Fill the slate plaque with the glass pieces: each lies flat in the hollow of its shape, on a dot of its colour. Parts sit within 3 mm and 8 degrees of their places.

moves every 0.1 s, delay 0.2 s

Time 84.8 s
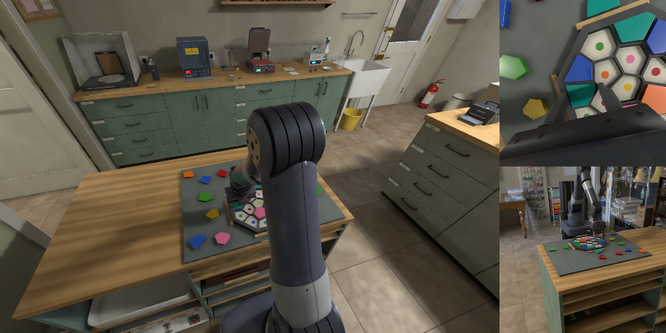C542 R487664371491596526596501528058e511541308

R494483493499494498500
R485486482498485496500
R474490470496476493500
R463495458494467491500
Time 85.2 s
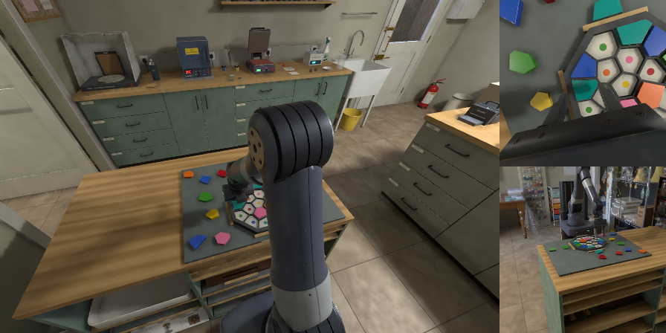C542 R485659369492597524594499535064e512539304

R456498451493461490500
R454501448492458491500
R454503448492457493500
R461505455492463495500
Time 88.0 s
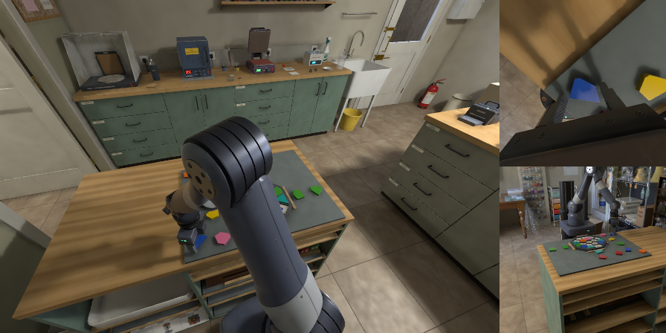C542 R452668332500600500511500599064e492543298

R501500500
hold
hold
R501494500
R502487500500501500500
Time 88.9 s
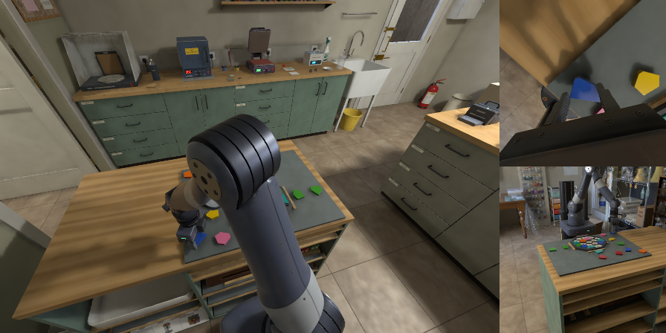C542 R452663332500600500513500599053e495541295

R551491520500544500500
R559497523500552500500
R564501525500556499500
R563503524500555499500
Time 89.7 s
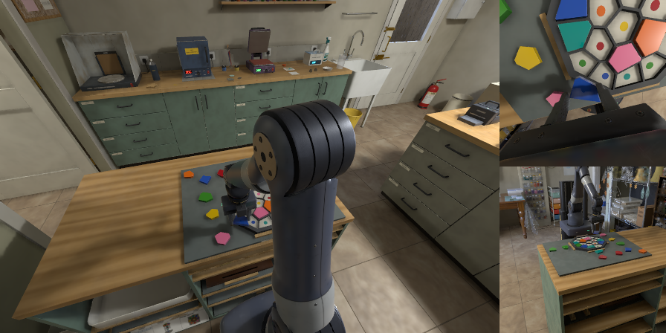C542 R492657348500600499598500520053e514536296

R506506502500505499500
R502504501
hold
hold
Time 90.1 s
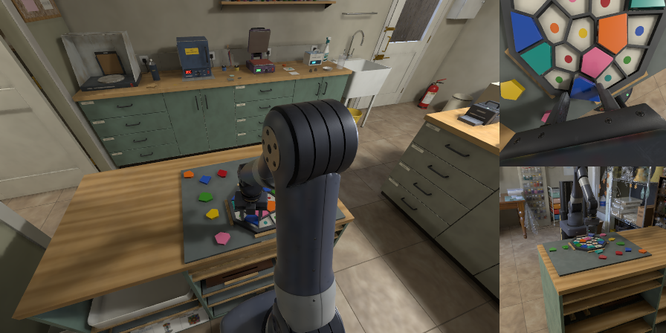C542 R500661351501600500600499495053e516537300

hold
R500502499
R500504499501499501500
R500504499
R500504500500500500500
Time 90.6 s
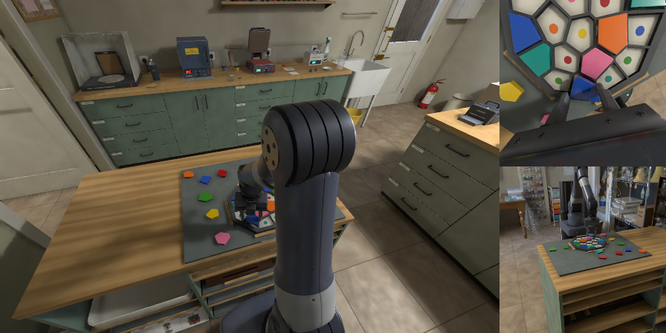C542 R500661351501600500600499495053e516537300

R500504500
R500504500
R500504499
R501504499
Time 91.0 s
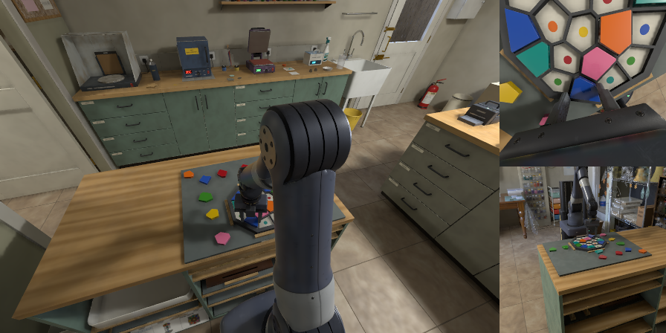C542 R500663351501600500600499496053e516538302

R501502500
hold
hold
hold
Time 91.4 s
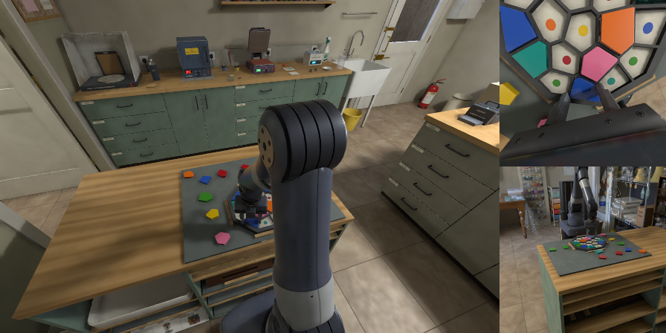C542 R500665351501600500600499496053e515538303

R500499499500500500510
R500499499500500500506
hold
R501500500
hold
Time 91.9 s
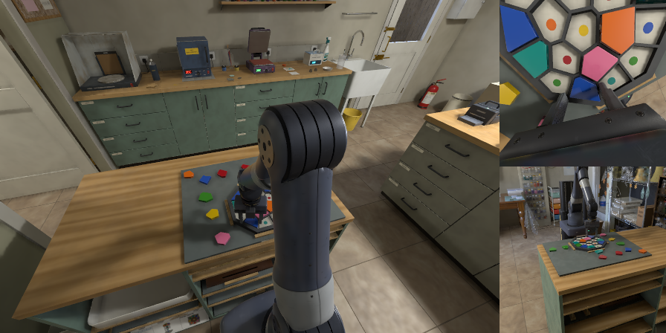C542 R500665351501600500600499496059e515538303

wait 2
R500496500
R500491499500499500503
R498486498500498500500
R494484496500496500500
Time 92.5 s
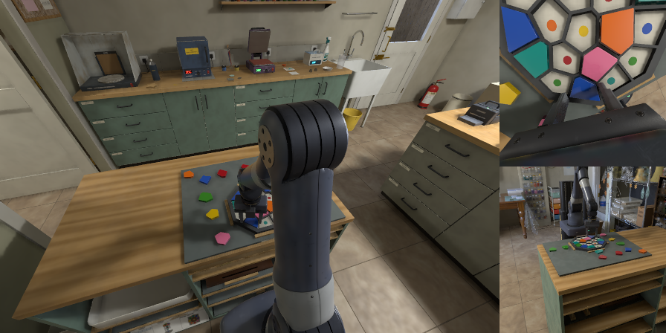C542 R500663351501600500600499496059e516538301

R485486491500491500500
R474490484500484500500
R464496479499478500500
R459501476499475500500
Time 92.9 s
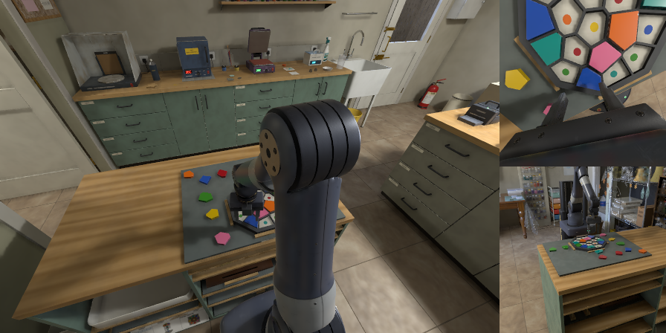C542 R493657347501600501599499510062e515535295

R461504478500476501500
R469506481500480501500
R481506488499488501500
R490506494499494501500
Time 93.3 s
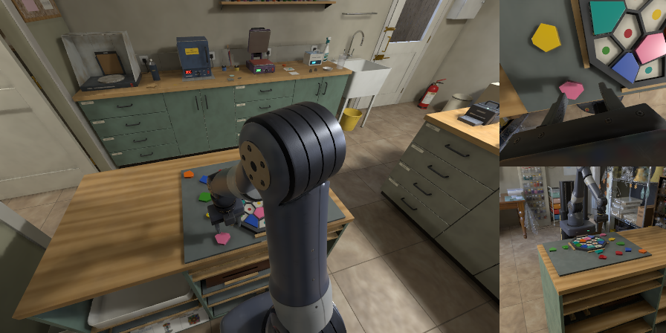C542 R477659338501600500590499543062e509536293

R497505498
R500503499
R501501500500500500500
hold
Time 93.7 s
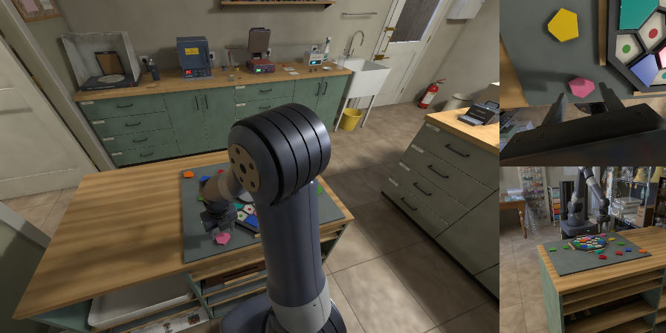C542 R474661336500600500588500548062e507537294

hold
R500504500
R500510500
R501514500
R501514499501499500500
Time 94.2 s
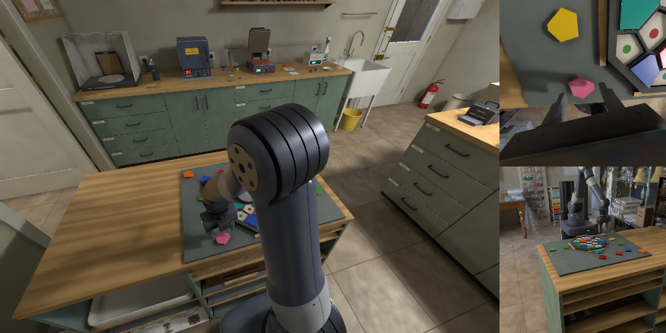C542 R474662336500600500588500548062e506537295

R501510499
R501506500
hold
hold
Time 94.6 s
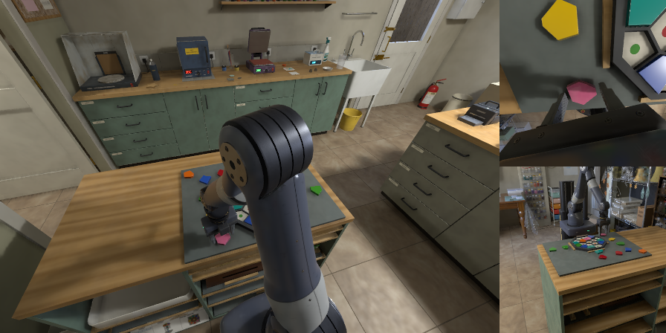C542 R474667336501600500587499549062e503539298

R500499499500500500485
hold
R501500500
hold
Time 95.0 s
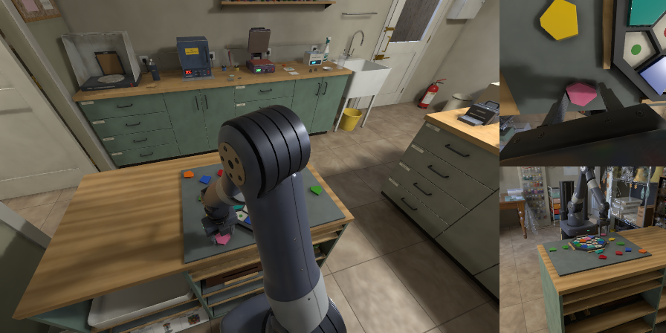C542 R474668336501600500587499549052e503539299

hold
hold
R501494500
R501488500
R502480502500498501500
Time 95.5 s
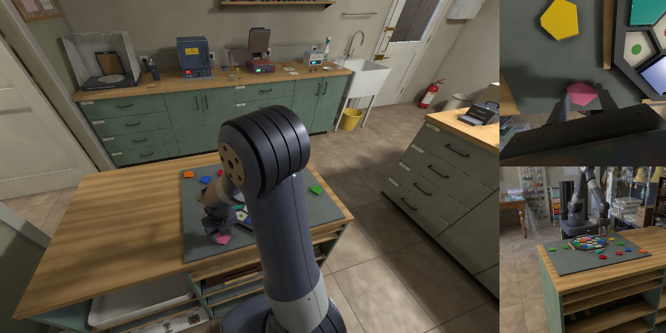C542 R474668336501600500587499549050e503539298

R505475505500493500500
R511478514500481500500
R516484524500469500500
R522492533500458500500
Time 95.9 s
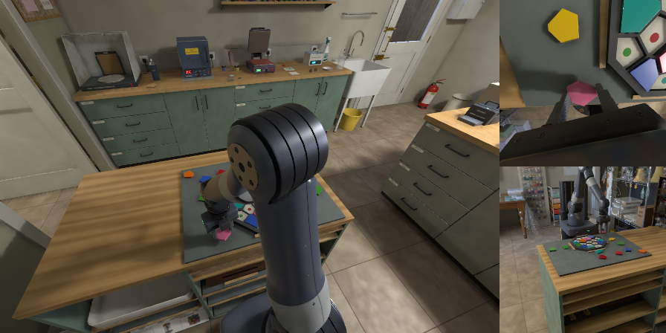C542 R476659338500600501583499556050e509536294

R526498539500450500500
R529500542500445500500
R529500542501444500500
R530499542501444499500
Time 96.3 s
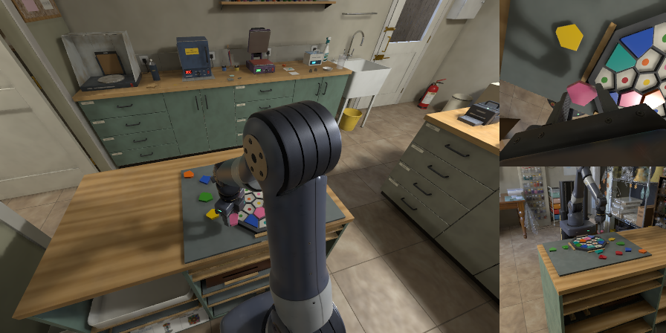C542 R484656351499600500541501591050e511537298

R530500542501444499500
R529501541501445500500
R528502541501446500500
R524504535501453500500
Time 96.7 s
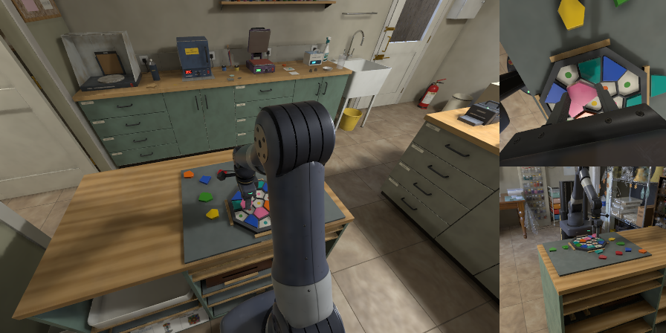C542 R497656371499600499451501587050e516543312

R520506528501462500500
R513507517501476500500
R506506508500488499500
R502504502500495499500
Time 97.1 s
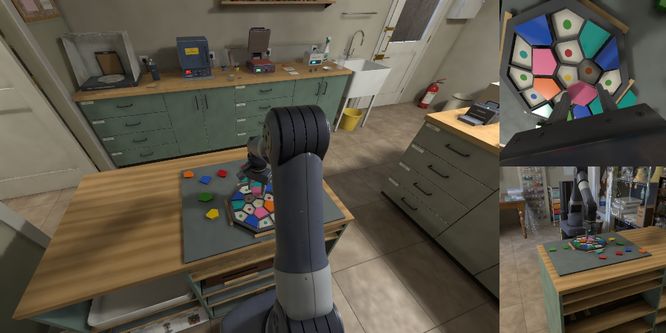C542 R506658384499600499410500544050e518547319

R500503500
hold
hold
hold
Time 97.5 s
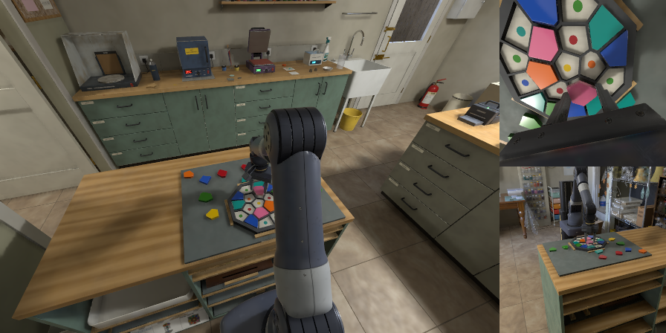C542 R508661387500600499406500534050e518549322

hold
hold
hold
R500499498
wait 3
R501502499501500501500
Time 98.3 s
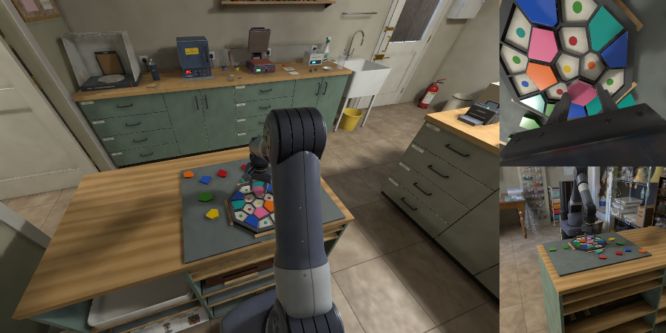C542 R507661386500600499406500534050e518549322

R501504499
R501504499
R501504499
R501504500
R501504500
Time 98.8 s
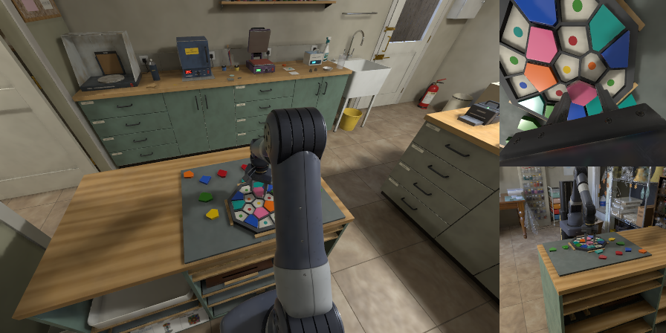C542 R507662386499600500406499534050e518549322

R500504500
R500503499
hold
hold
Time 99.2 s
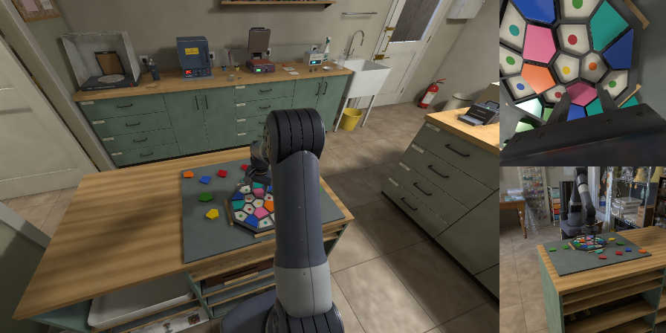C542 R508665386499600500406499534050e518550324

hold
R501500499500500500510
R501500499500500500506
hold
hold
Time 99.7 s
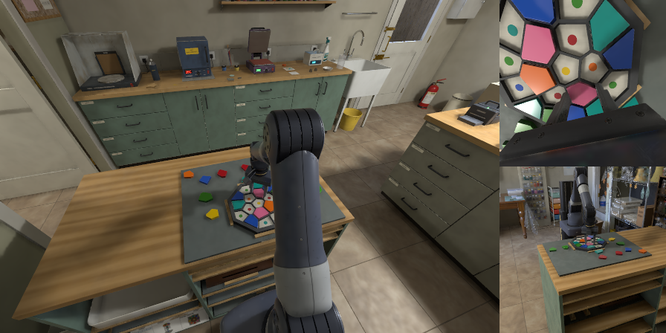C542 R508665386499600500406499534051e518550324

R500499500
hold
hold
hold
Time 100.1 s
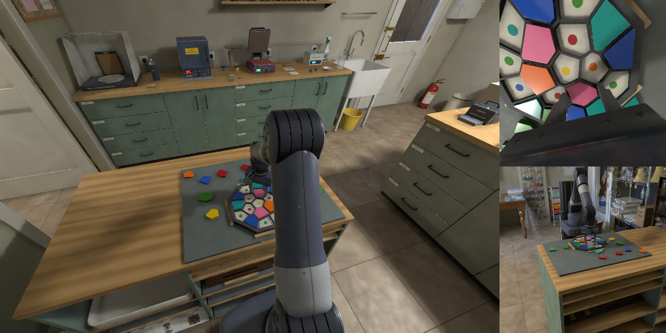C542 R508665386499600500406499534056e518550324

R501495499
R501491499500500500504
R499486502
R497484508
R493486519500502500500
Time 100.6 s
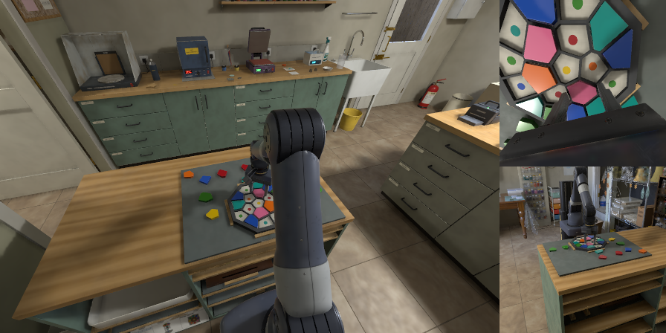C542 R508663386499600500406500534060e518549322

R489489532500504500500
R485494545500505500500
R482498554500506500500
R480501558500506500500
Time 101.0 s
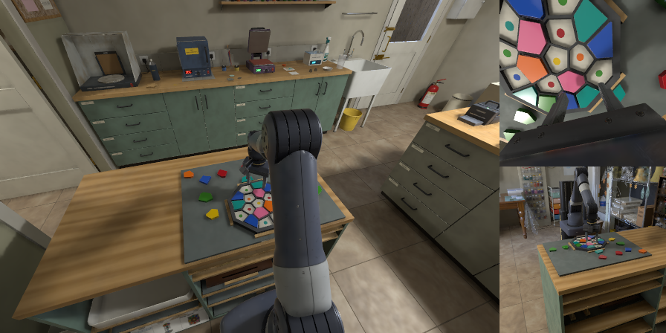C542 R504657397500600500407500538060e516555329

R480502556500506500500
R483504549500505500500
R487506539501504500500
R492506524
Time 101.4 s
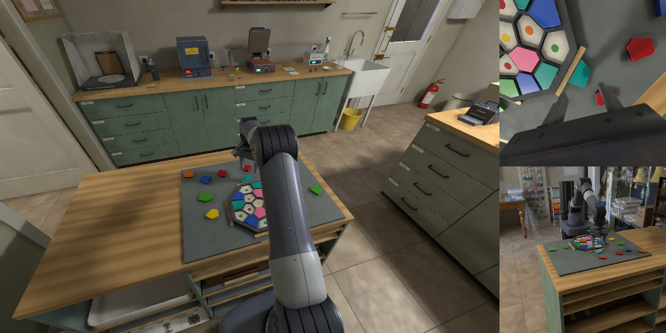C542 R496657419500600499411500545060e512570341

R496505511501501500500
R499503504
R500502501
hold
